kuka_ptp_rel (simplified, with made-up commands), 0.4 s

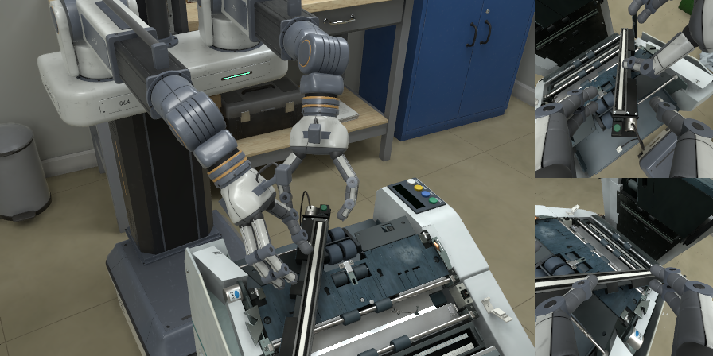R joints 1 91 162 23 -54 40, 783 -107 151, 61 30 -73, 60 -78 18, 72, tips 0 -46 146, 12 44 146, -12 44 146. L joints -12 95 141 14 -64 55, 709 -20 162, 45 -32 -83, -67 -73 -9, 72, tips 0 45 145, 12 -44 146, -12 -44 146. Torso joints 642. Camera 1257 -417 695, -71 40 -58, 49 87 -1

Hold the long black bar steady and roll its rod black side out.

R: PTP_REL {A1 -0.40, A2 -0.51, A3 -0.4, A4 -0.65, A5 0.35, A6 0.36}
R: GRIP(72.6)
L: PTP_REL {A1 0.01, A2 -2.61, A3 -1.1, A4 0.60, A5 2.35, A6 -1.25}
L: GRIP(59.3)
L: SET_thumb({thumb_x 0.0, thumb_y -2.8, thumb_z 0.0})
L: SET_index({index_x 0.0, index_y 2.8, index_z 0.0})
L: SET_middle({middle_x 0.0, middle_y 2.8, middle_z 0.0})
